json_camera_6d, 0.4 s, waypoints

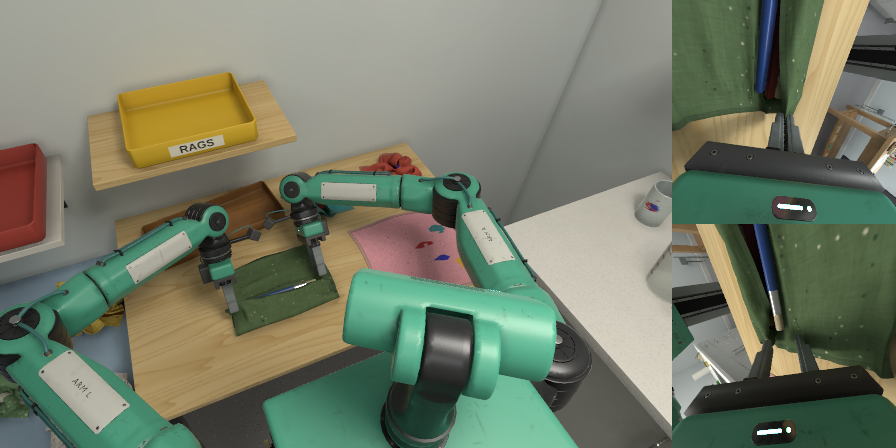R -41 111 1100, 25 96 15, -29 -7 96, 34. L -233 185 1000, 19 92 33, 34 25 -91, 3. Base. Camera 921, 1 -67 -74
{"right": {"position": [-0.041, 0.111, 1.100], "rotation": [-0.925, 0.281, -0.255, -0.285, -0.072, 0.956], "gripper": 0.034}, "left": {"position": [-0.233, 0.185, 1.000], "rotation": [0.922, -0.284, 0.264, 0.338, 0.254, -0.906], "gripper": 0.003}, "base": [0.000, 0.000, 0.000]}

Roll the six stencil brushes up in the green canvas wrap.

{"right": {"position": [-0.040, 0.113, 1.096], "rotation": [-0.925, 0.282, -0.255, -0.286, -0.072, 0.956], "gripper": 0.034}, "left": {"position": [-0.233, 0.185, 1.000], "rotation": [0.922, -0.284, 0.265, 0.338, 0.253, -0.906], "gripper": 0.003}, "base": [0.000, 0.000, 0.000]}
